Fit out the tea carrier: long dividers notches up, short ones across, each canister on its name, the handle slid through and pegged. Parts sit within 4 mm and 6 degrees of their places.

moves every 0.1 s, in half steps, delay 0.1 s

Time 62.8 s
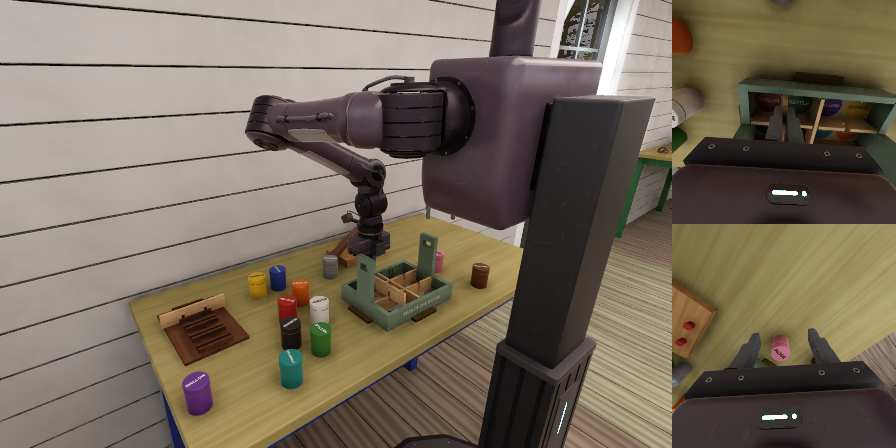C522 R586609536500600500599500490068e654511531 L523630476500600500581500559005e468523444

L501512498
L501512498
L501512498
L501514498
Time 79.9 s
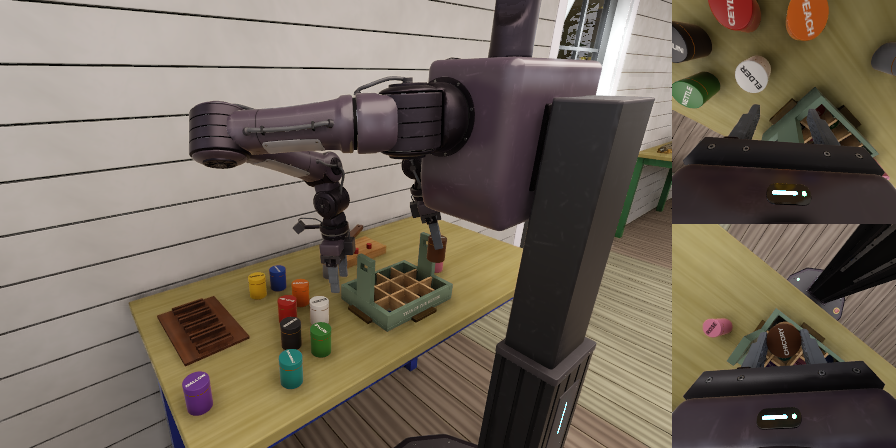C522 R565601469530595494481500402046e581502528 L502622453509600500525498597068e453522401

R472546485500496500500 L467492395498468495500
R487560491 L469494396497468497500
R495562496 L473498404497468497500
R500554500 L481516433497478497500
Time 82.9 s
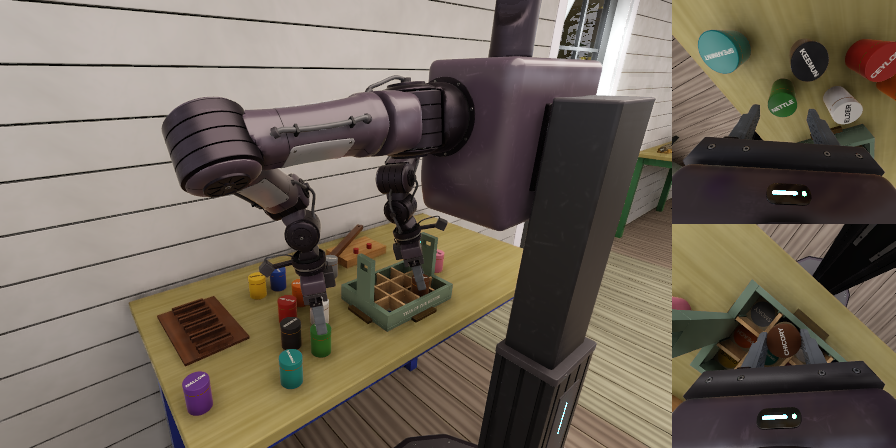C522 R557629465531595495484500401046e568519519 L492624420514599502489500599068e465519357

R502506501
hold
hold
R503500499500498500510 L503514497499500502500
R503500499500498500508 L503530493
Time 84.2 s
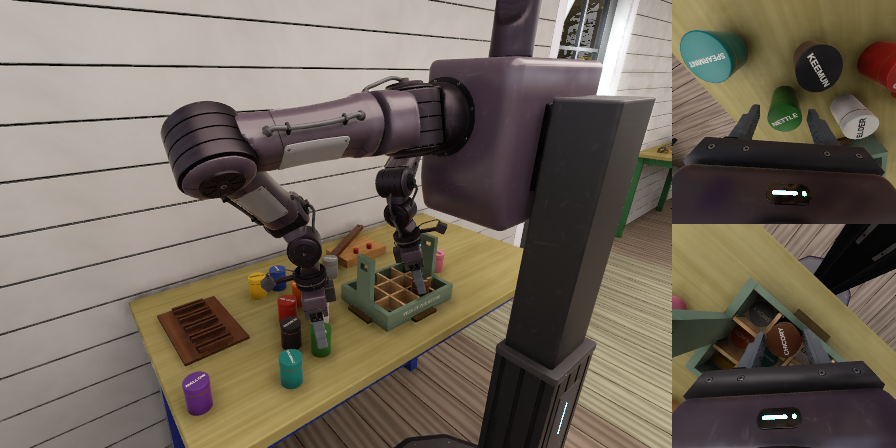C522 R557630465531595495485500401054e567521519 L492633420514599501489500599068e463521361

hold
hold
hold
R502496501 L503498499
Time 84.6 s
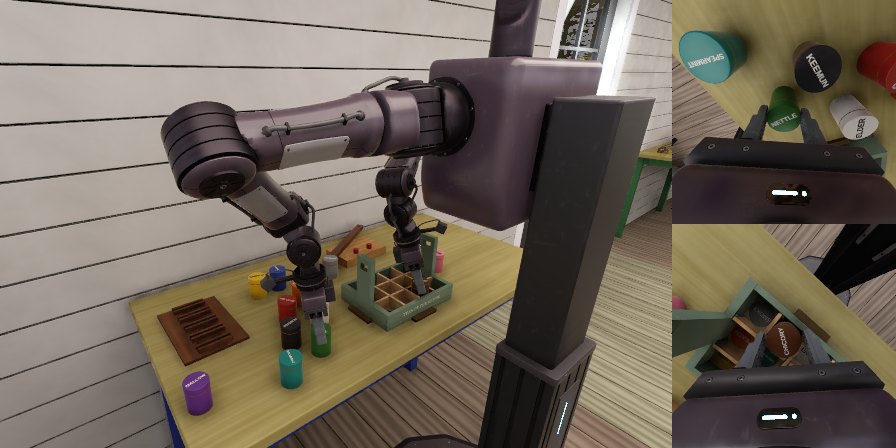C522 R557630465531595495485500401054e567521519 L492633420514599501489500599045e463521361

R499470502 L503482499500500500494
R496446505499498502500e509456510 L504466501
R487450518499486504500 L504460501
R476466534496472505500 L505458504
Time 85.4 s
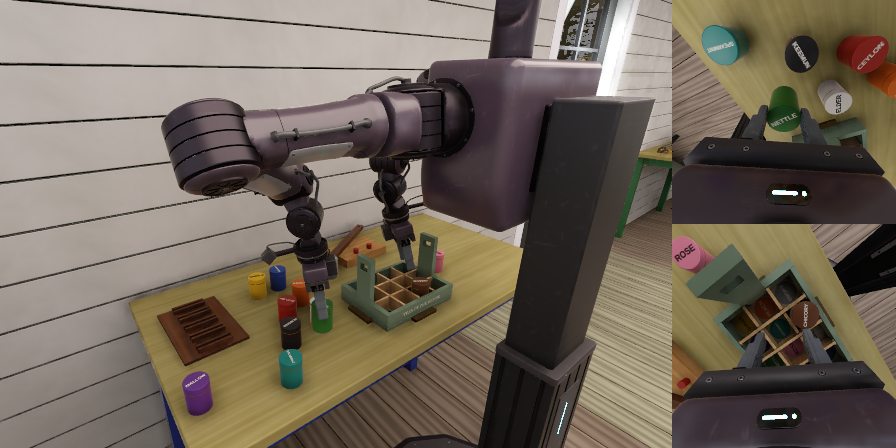C522 R548617476526597499513496401054e570508521 L493618423514599502489500599045e465519357

R461488547497464507500e500468494 L519478546
R461486547497464507500e499466491 L520488555
R462486548495464507500 L520494555
R463486546495464507500 L520496555e474496578
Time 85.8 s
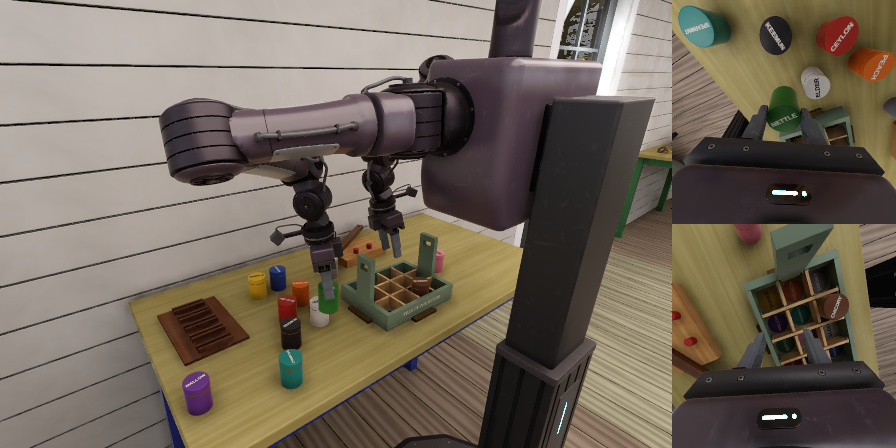C522 R539614486521598503540494409054e570501520 L496613434514599501489500599045e459520369

R463486546495464507500 L522498555
R461486547495464507500 L521500557
R461486545495464507500 L523500556
R461486545497464507500 L522500555
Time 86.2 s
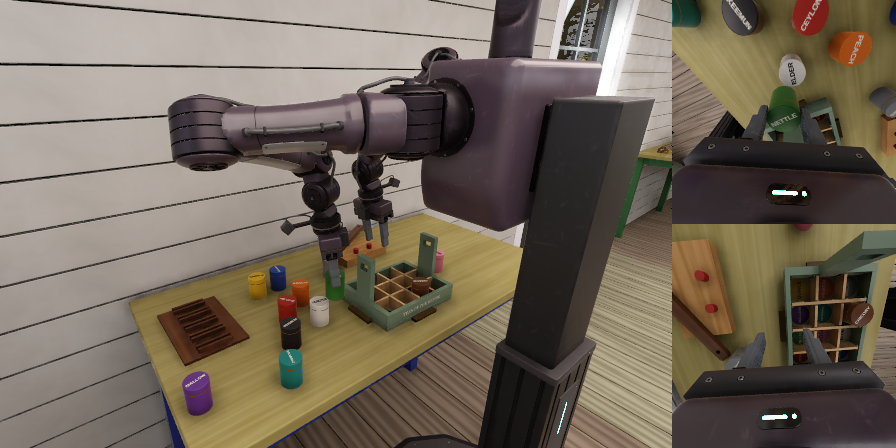C522 R529611497516599504564493423054e571496519 L500613447514599501489500599045e454519386

R463486546497464507500e500480494 L522500555
R461486545495462509500e502480494 L522500555
R461486545495464509500e503492499 L520500555
R461486545495464507500e504506506 L522500555
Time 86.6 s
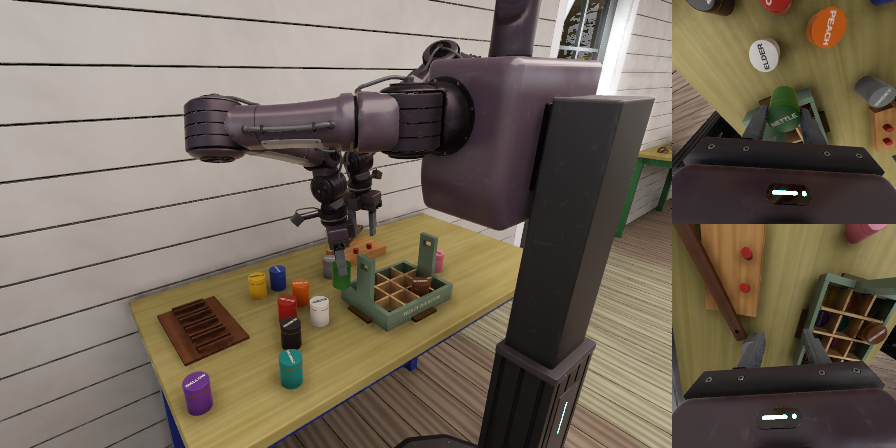C522 R520608507509600503583495445054e572492518 L504613459514599501489500599045e453520402

R461486545495464507500e503512508 L524498554
R462486543497464507500e503514508 L527500551
R465488542497464507500e502516507 L533500549
R469496537495466507500e497524507 L539500543
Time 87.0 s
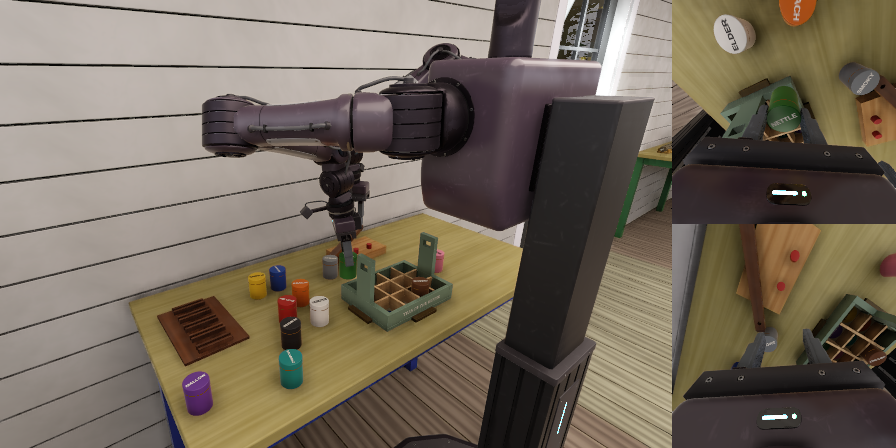C522 R511605517503600502595498470054e573494519 L509613472514599501489500599045e455521416

R477514527496476505500e492526503 L545500532
R487528517499488504500e490532503 L551500524
R493520506e495522502 L554502515
R500506500e497510501 L555504506
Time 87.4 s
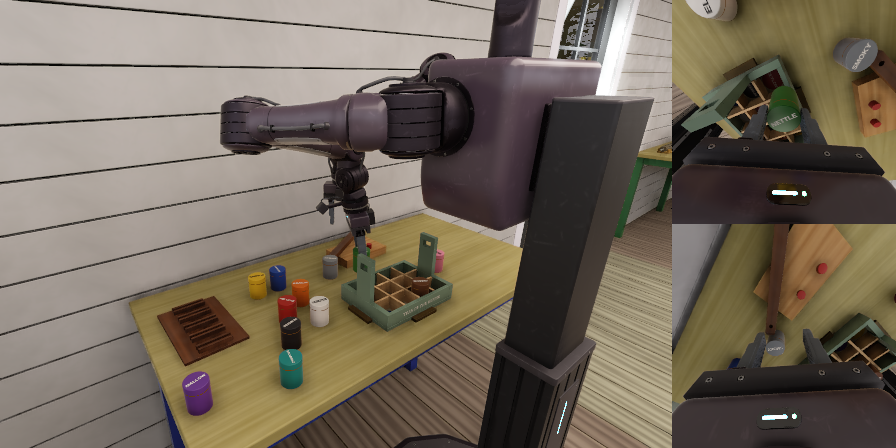C522 R506608522500600499599500485054e571500520 L519613479514599501489500599045e459522429

L544510502
L530518499
L519524496
L511524498
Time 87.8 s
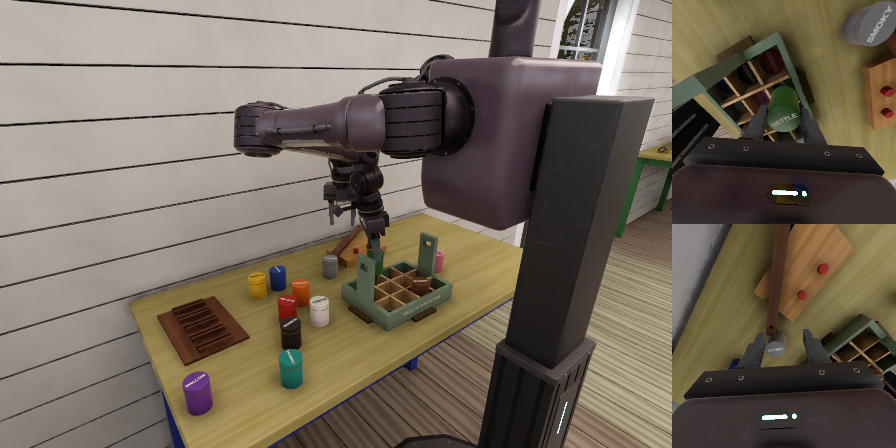C522 R506608522500600500599500485054e572501521 L528616480514599501489500599045e463525436

L507516498
hold
hold
hold
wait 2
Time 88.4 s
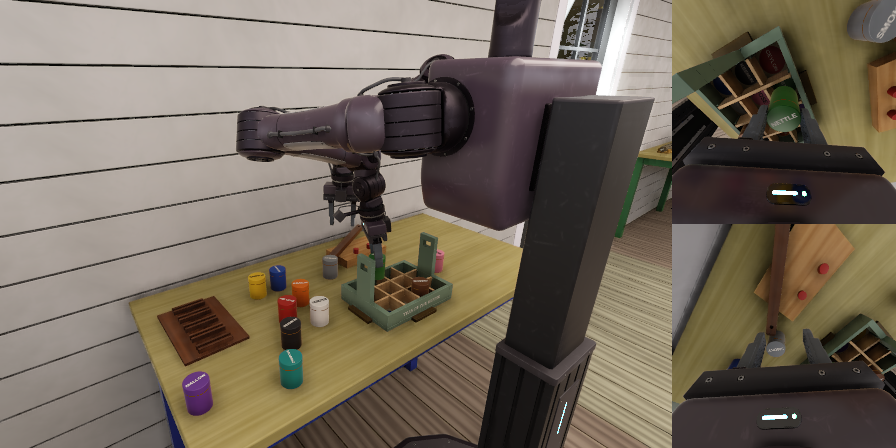C522 R506608522500600500599500485054e572501521 L529619480514599501489500599045e464527437

hold
L503508499
L502514501
L501518498
L501520498
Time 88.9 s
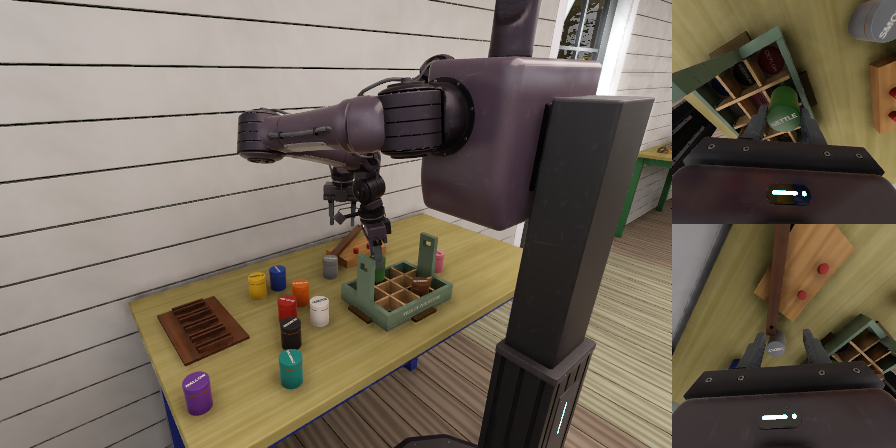C522 R506608522500600500599500485054e572501521 L529621480514599502489500599045e464528437

L501526498
L503530499
L503532499502500501500
L501530498
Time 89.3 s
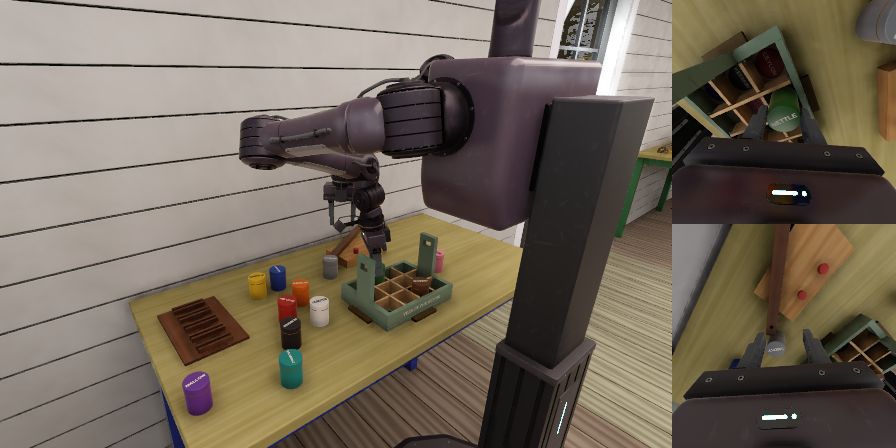C522 R506608522500600500599500485054e572501521 L529627480514599501489500599045e465531437

L501518498
hold
hold
L503500499500500500510
L503500499500500500508
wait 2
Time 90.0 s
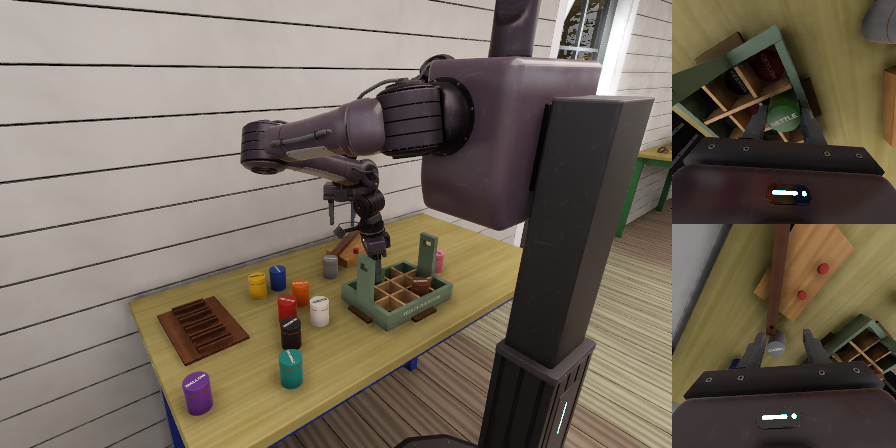C522 R506608522500600500599500485054e572501521 L529630480514599502489500599045e466533437

hold
hold
L500496500
L500474500
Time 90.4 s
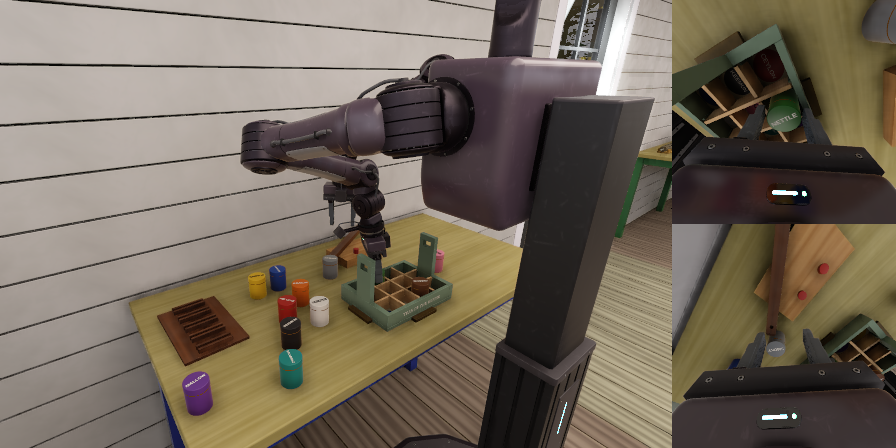C522 R506608522500600500599500485054e572501521 L529630480514599502489500599053e466533437

L493454497500498500515
L465456491501490496500e472470461
L435468486502480494500e456468430
L417482483503476493500
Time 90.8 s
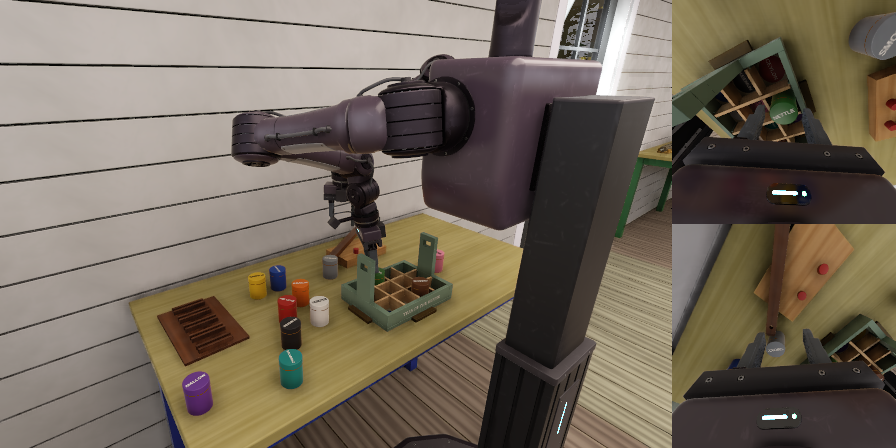C522 R506608523500600500599500485054e572501521 L523622479515599503484499599057e462529433

L411492481504474491500
L408496482504474491500
L408498482504474491500
L408498482503472493500
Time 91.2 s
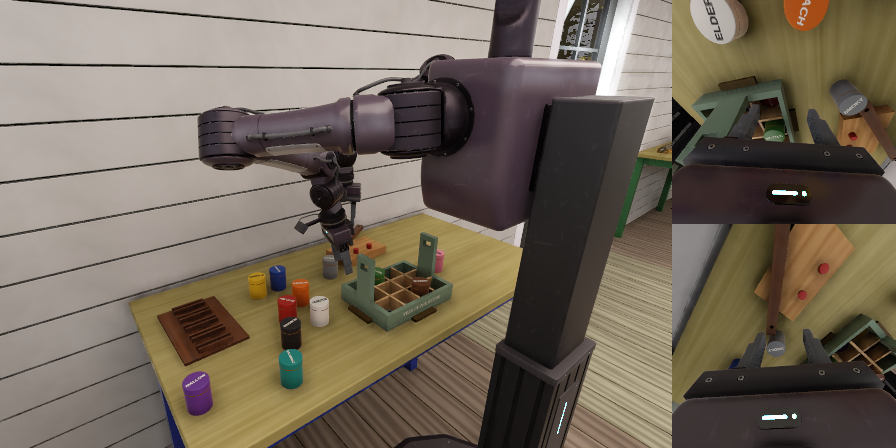C522 R506608522500600500599500485054e572501521 L503620475521597510464498593068e454525412

L408498482503472493500
L410500483503474493500
L418504484503474493500
L445520487502482494500e502498473
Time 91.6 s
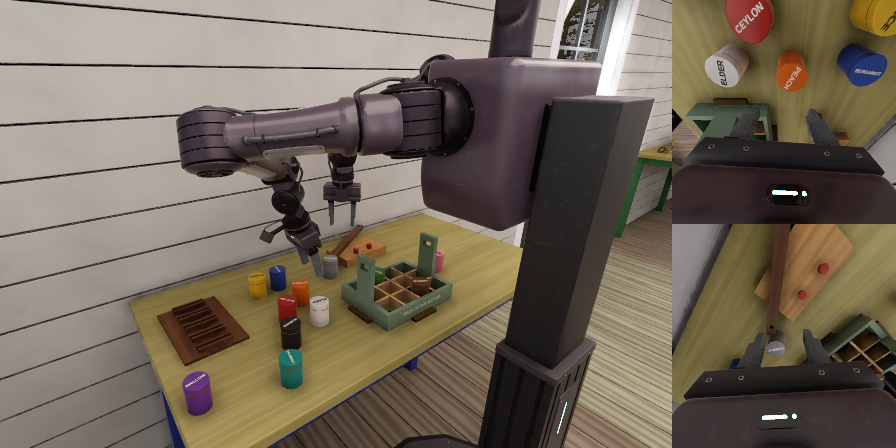C522 R506608522500600500599500485054e572501521 L483619470524596517446499584068e453524394

L474532494
L492522499500498500500
hold
R503500499 L503500499
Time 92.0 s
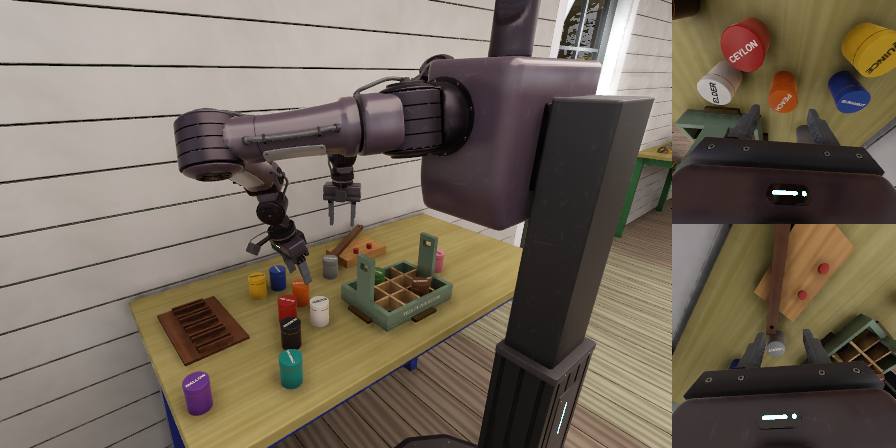C522 R506609523500600500599500485054e571501521 L477624469525595518441500581068e453524390

L503500499
hold
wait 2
L503514497
L502530494500502500500
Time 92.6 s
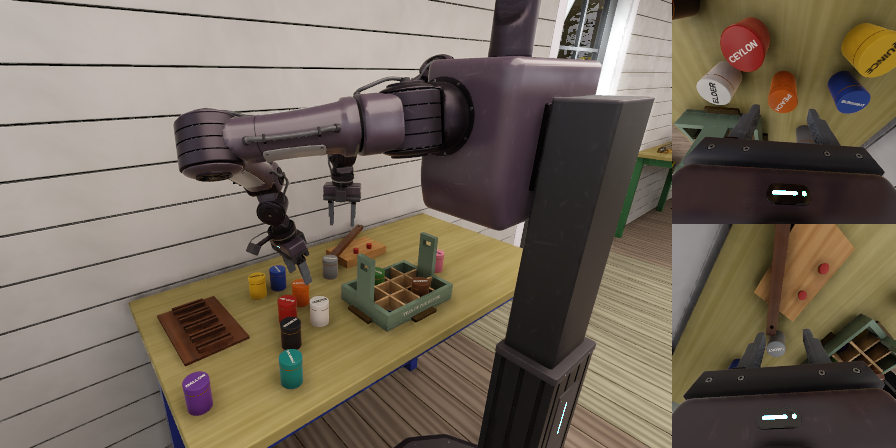C522 R506609522500600500599500485054e571501521 L477624469525595519441500580068e453524390

L502538494
L503536497
L503524499
hold
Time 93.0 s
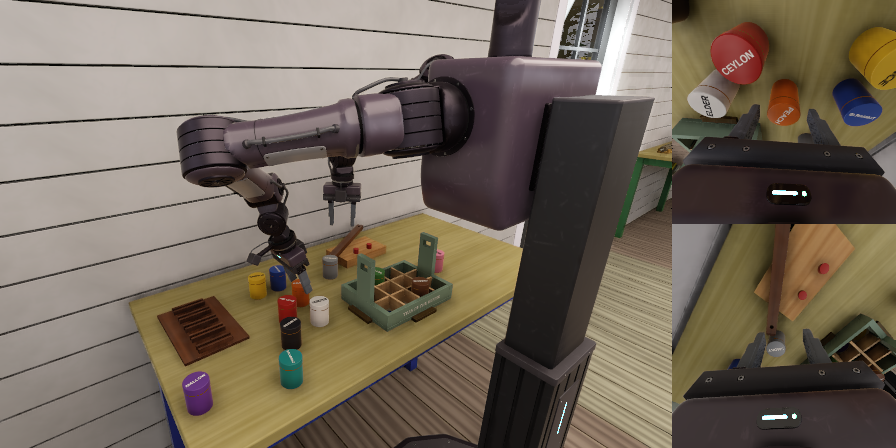C522 R506609522500600500599500485054e571501521 L477632468525595518441500581068e454527392

L501500498
L501500498500500500473
hold
hold
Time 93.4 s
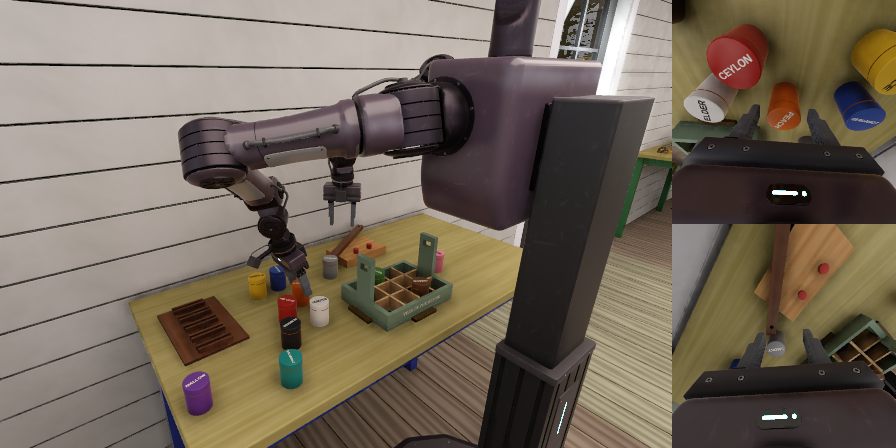C522 R506609522500600500599500485054e571501521 L477633468525595518441500581068e454527392

hold
hold
hold
L504494500
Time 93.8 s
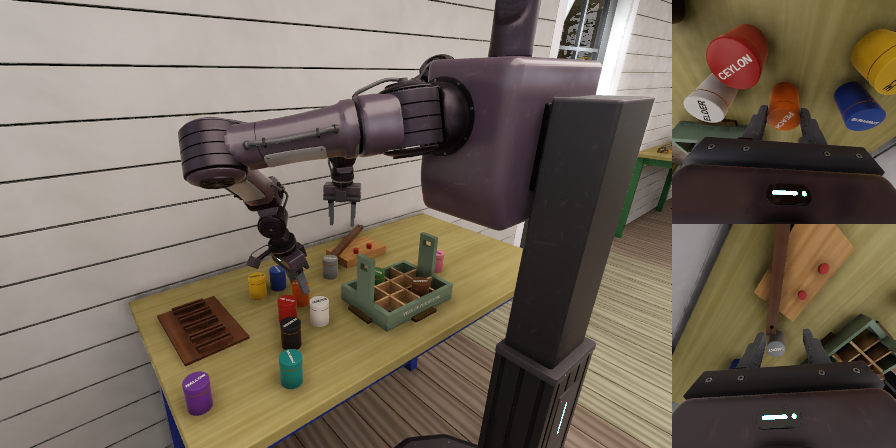C522 R506609522500600500599500485054e571501521 L477633468525595518441500581045e454528392

L510474502500500500494
L519452505
L546444514
L572448524e497488525
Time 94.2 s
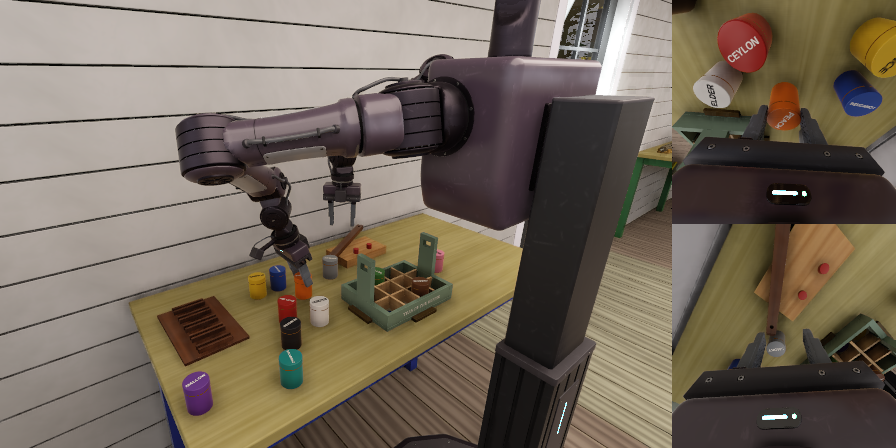C522 R506609522500600500599500485054e571501521 L480626470525595518441500581045e454526391

L585456529e497488542
L587458529e499496547
L590460528e501500552
L591464524e505502560
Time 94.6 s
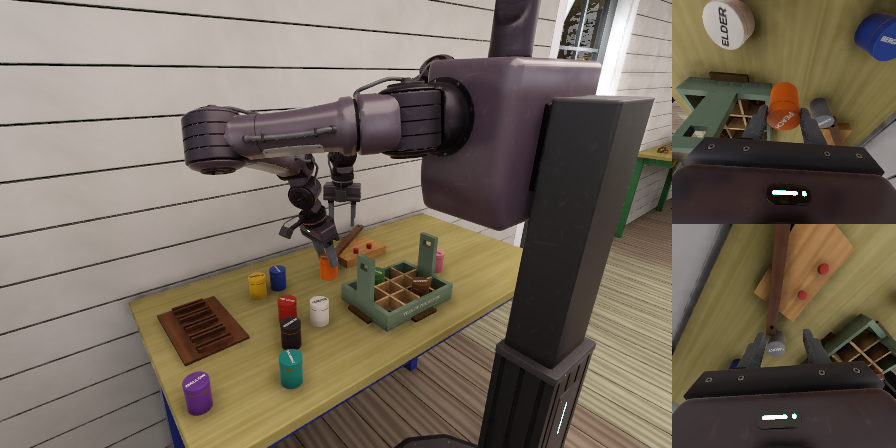C522 R506608523500600500599500485054e571501521 L498615476525595518441500581045e453524398

L592470523e508500567
L595476520
L597484514
L602490509
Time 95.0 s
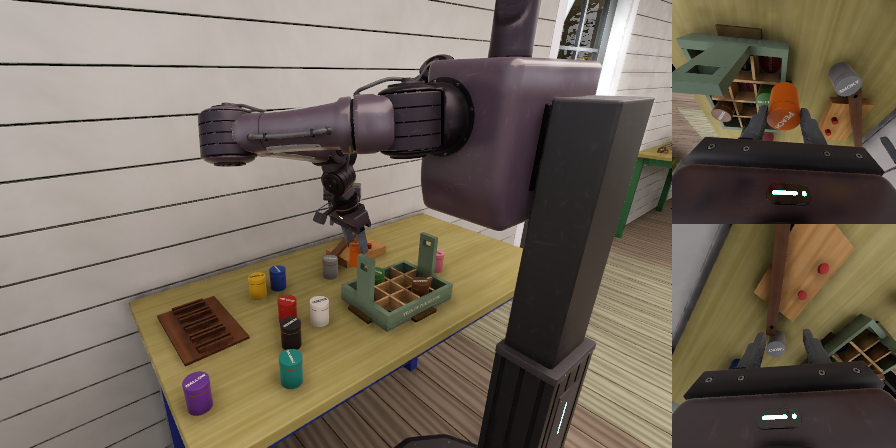C522 R506609523500600500599500485054e571501521 L518609481525595518441500581045e454524413

L602494507
L600498506
L600498506e548508587
L599500506
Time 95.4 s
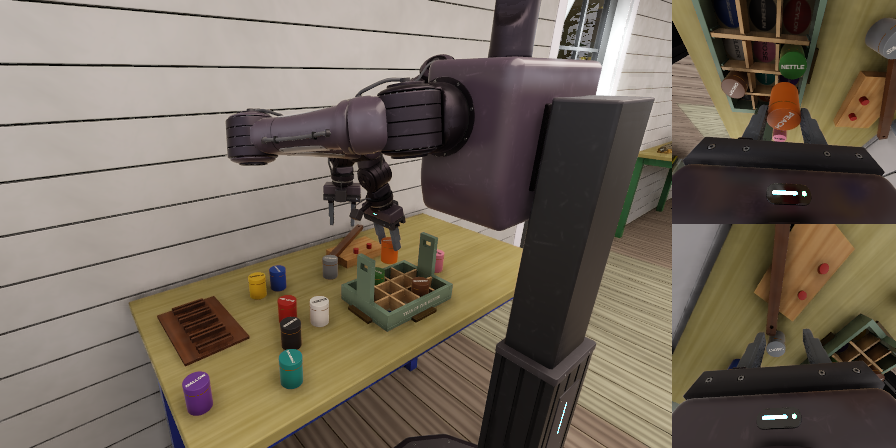C522 R506609522500600500599500485054e571501521 L541608484525595518441500581045e461528430

L590518507
L578538504
L549548502
L520546499
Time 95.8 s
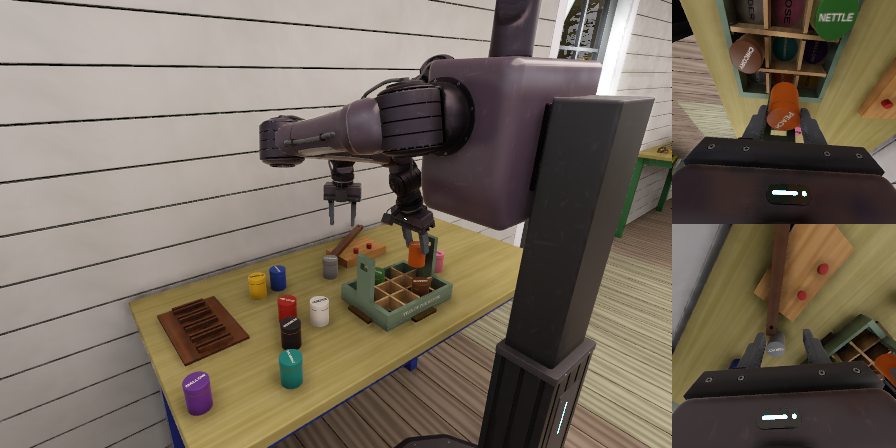C522 R506609523500600500599500485054e571501521 L559614485525595518441500581045e473533447

L503528497
L501508498
hold
hold
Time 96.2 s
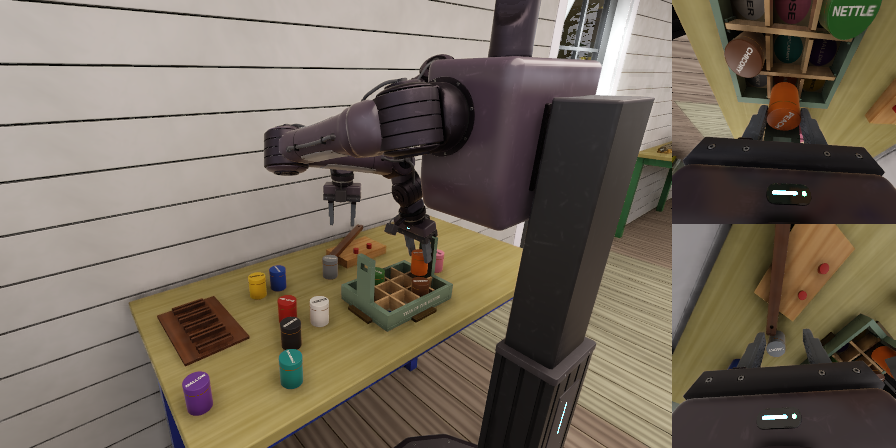C522 R506609522500600500599500485054e571501521 L560619485525595518441500581045e475537448

hold
L501500498
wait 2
L501508498499498502500
L500514496
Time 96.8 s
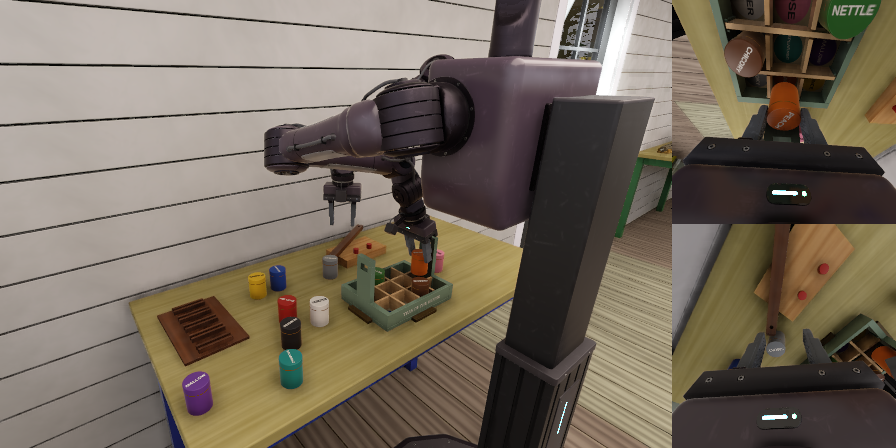C522 R506609523500600500599500485054e571501521 L560619485525595518441500581045e475537448

L500518496
L499520497
L501526498
L503532499
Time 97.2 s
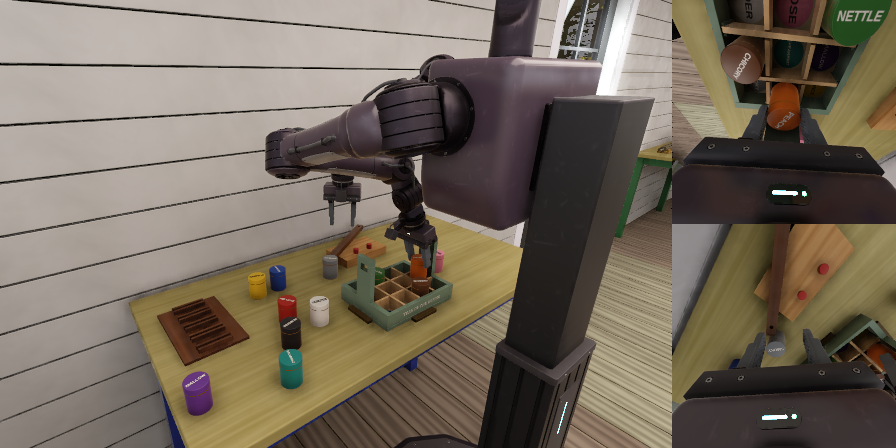C522 R506609523500600500599500485054e571501521 L560623485524595518441500581045e475539447

L503534499e501514496
L501530498e501508498
L500516500
L501506498
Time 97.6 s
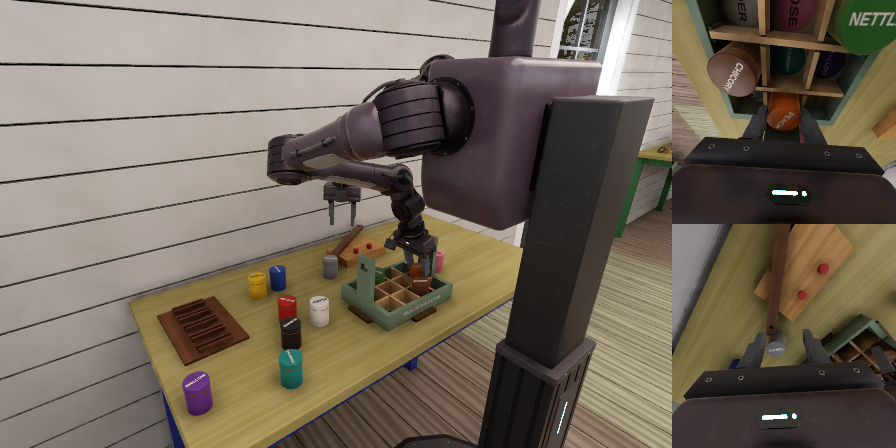C522 R506609523500600500599500485054e571501521 L560630485524595518441500581045e476542447

hold
L501500498
hold
hold
L501500498
hold
hold
L501500498500500500510
L501500498500500500508
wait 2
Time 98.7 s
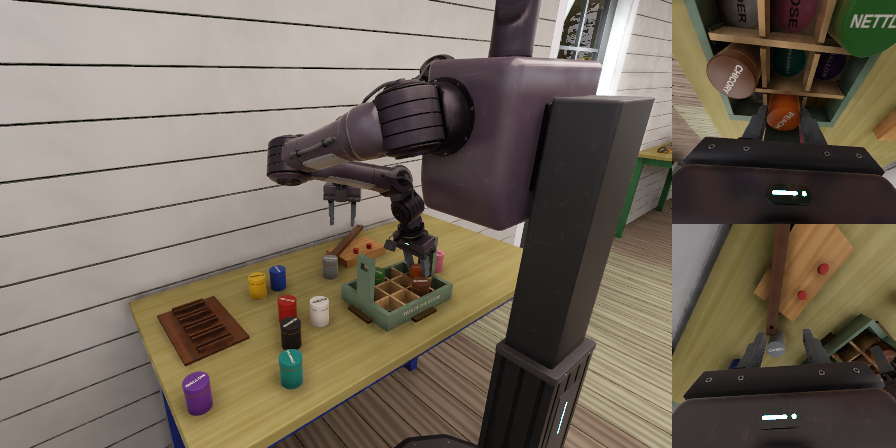C522 R506609523500600500599500485054e571501521 L560630485525595518441500581045e476542447

hold
hold
L498484499
L496456499
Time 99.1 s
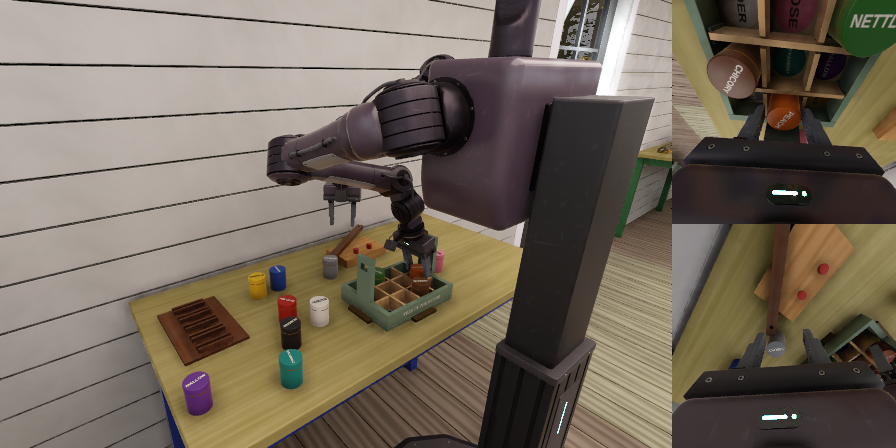C522 R506609523500600500599500485054e571501521 L559630485524595518441500581053e476542447

L472448500500496500500
L432466499497490501500
L403484501494486504500
L394494502494484504500e452468445
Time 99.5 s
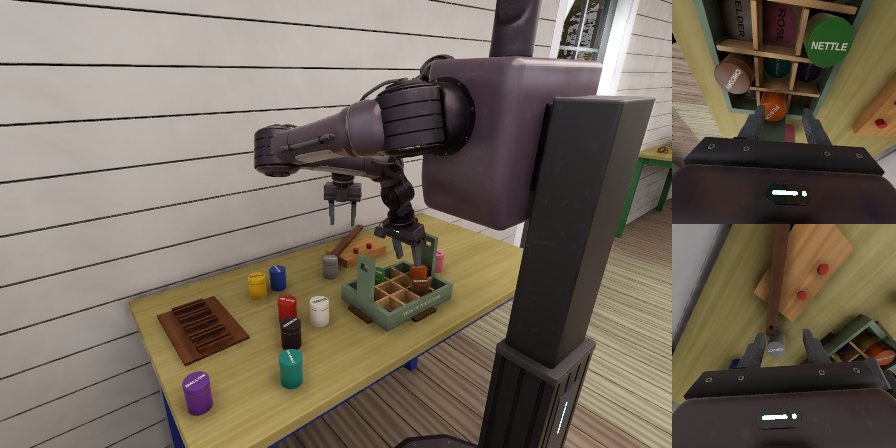C522 R506609523500600500599500485054e572501521 L549621485523596518437501577053e470536442

L392500503494484504500
L392500503494484504500
L394500502494484504500
L394500502494484504500
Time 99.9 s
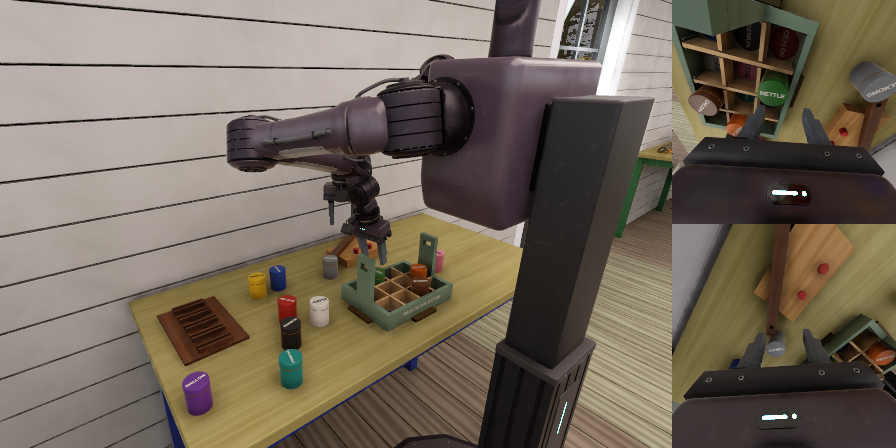C522 R506609522500600500599500485054e572501521 L525620486518597516428502569053e461530429

L395500494494482504500
L396500479494482504500e477476442
L410500457494482504515
L431498428494482504500
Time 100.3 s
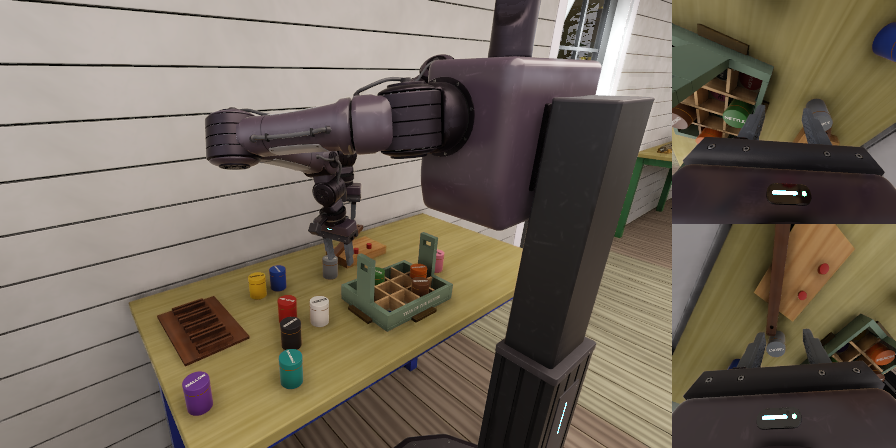C522 R506609523500600500599500485054e572501521 L501620482514598514419503558053e456526417

L450498408493482506500
L465500396493482506500
L476500394494484504500
L479500393495484502500
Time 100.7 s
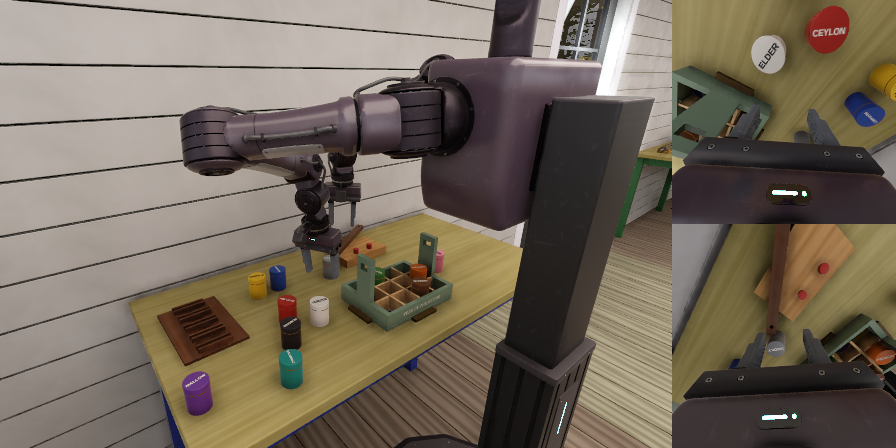C522 R506609522500600500599500485054e572501521 L491620462509599510412503547068e453524397

L476500394494484504500
L476500394494484504500
L478500395494484504500
L477498393492486503500
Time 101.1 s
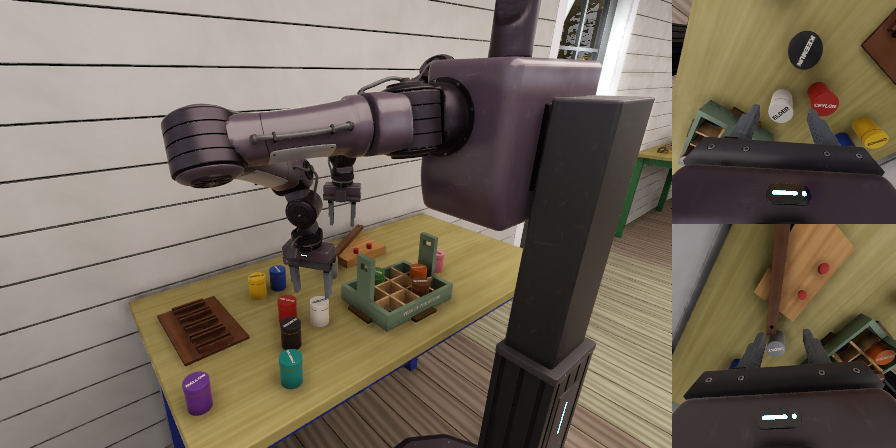C522 R506609522500600500599500485054e571501521 L486620438505600507406502535068e457522373

L477498393492486503500
L476500394494484504500
L476500394494484504500e582480403
L478500395495484502500
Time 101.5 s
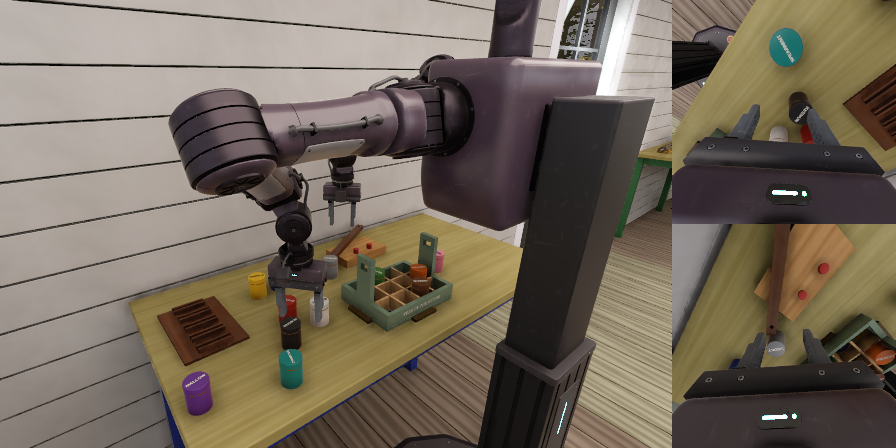C522 R506609522500600500599500485054e571501521 L481619414502600503403501524068e471517350

L482512414495486502500
L489532444497492503500
L494534476499496502500
L499516491
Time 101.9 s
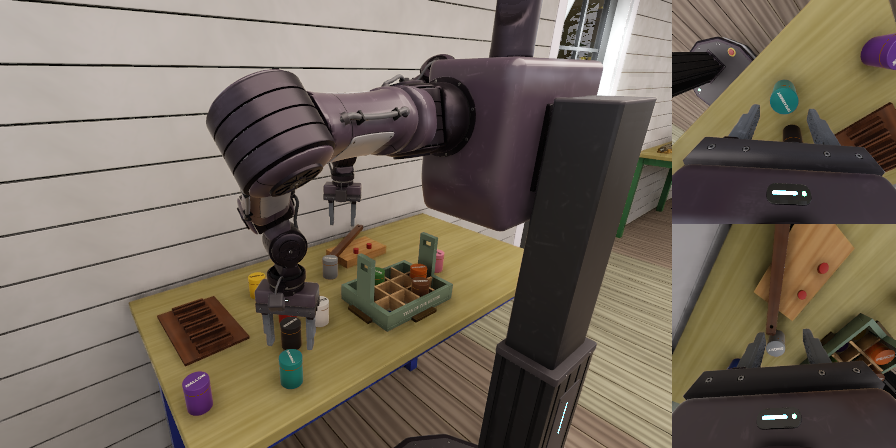C522 R506608522500600500599500485054e571501521 L477624399500600500401500516068e485513337

hold
hold
L503500499
hold
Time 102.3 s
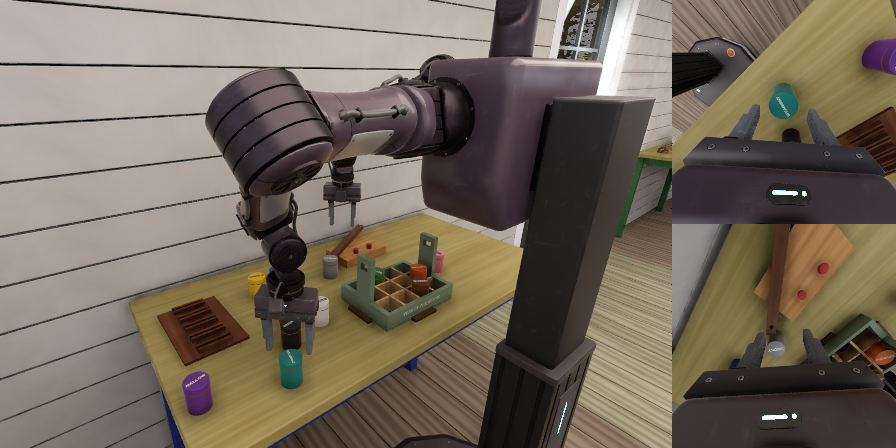C522 R506608522500600500599500485054e571501521 L477625398500600500401500515068e485513337

hold
hold
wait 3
L504500501
hold
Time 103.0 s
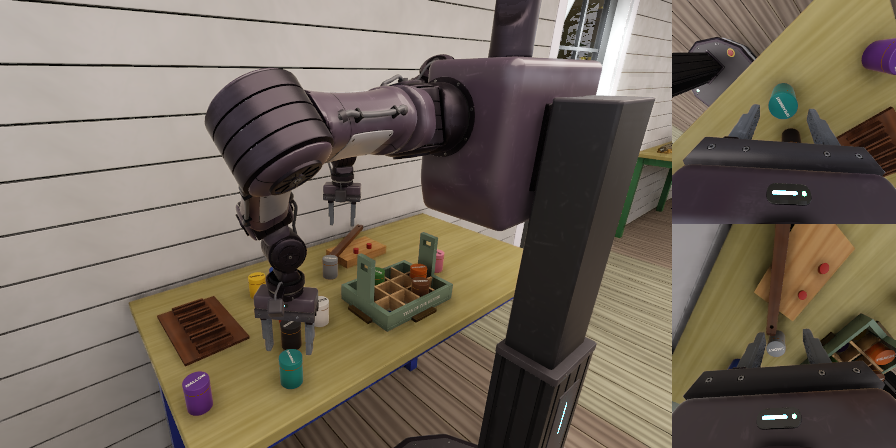C522 R506609522500600500599500485054e571501521 L477625398500600500401500515068e485513337

hold
hold
L503514497
L504530495
L503538497
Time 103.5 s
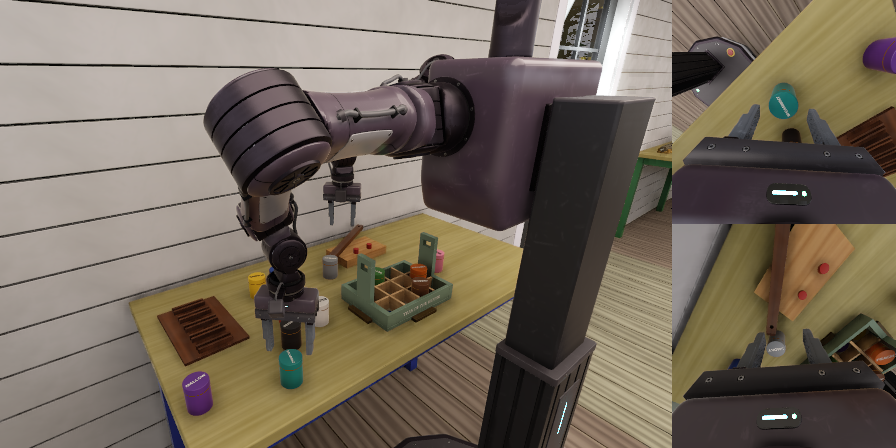C522 R506608522500600500599500485054e571501521 L477626398500600500401500515068e484513338

L503536499
L503522499
hold
L503500499499500502500
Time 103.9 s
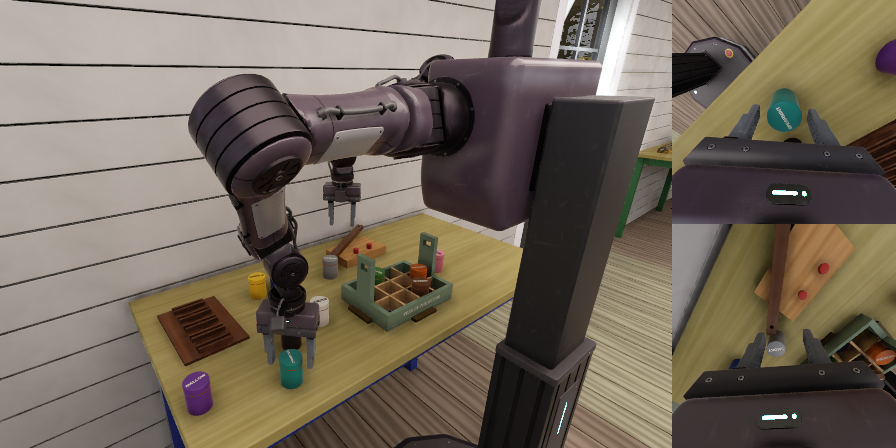C522 R506609522500600500599500485054e571501521 L477633398500600500401500515068e480514341

L503498499497500501473
Le503506499
hold
hold
